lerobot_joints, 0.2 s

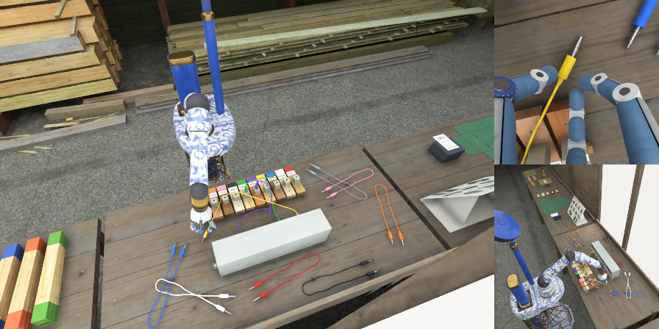R joints -3 49 -16 85 8 41 118, 612 -108 58, 9 -13 -99, -65 -76 4, 21, tips 0 -32 147, 10 6 147, -10 6 147. Torso joints 577. Base. Camera 1153 -43 1092, -61 17 -77, 31 95 -3
{"j1.pos": -2.6, "j2.pos": 48.6, "j3.pos": -16.2, "j4.pos": 85.3, "j5.pos": 7.8, "j6.pos": 41.2, "j7.pos": 117.6, "grip.pos": 15, "thumb_x.pos": 0.0, "thumb_y.pos": -32.3, "thumb_z.pos": 146.8, "index_x.pos": 9.7, "index_y.pos": 6.0, "index_z.pos": 146.9, "middle_x.pos": -10.0, "middle_y.pos": 5.9, "middle_z.pos": 146.9, "t1.pos": 577.2, "forward.pos": 0.0, "left.pos": 0.0, "turn_left.pos": 0.0}

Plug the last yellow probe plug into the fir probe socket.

{"j1.pos": -0.9, "j2.pos": 50.7, "j3.pos": -14.7, "j4.pos": 83.2, "j5.pos": 7.9, "j6.pos": 42.0, "j7.pos": 117.1, "grip.pos": 15, "thumb_x.pos": 0.0, "thumb_y.pos": -32.2, "thumb_z.pos": 146.9, "index_x.pos": 10.6, "index_y.pos": 5.8, "index_z.pos": 147.3, "middle_x.pos": -10.3, "middle_y.pos": 5.4, "middle_z.pos": 146.9, "t1.pos": 577.4, "forward.pos": 0.0, "left.pos": -0.1, "turn_left.pos": 0.0}
